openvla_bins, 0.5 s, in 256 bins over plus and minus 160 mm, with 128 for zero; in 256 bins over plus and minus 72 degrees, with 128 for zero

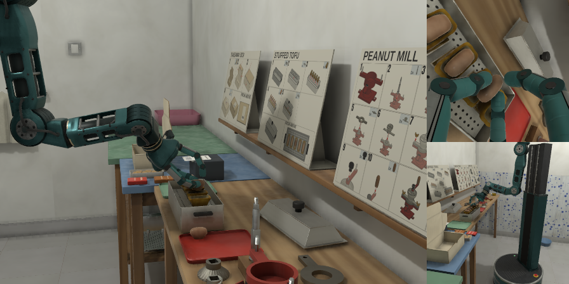R -46 100 1271, 76 59 27, 49 -24 -84, 20, tips 0 -17 153, 16 9 152, -17 10 152. Base. Camera 1259, 0 -98 -19

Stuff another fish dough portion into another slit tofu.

127 137 130 128 128 128 30 128 128 128 128 128 128 128 128 128 128 128 128
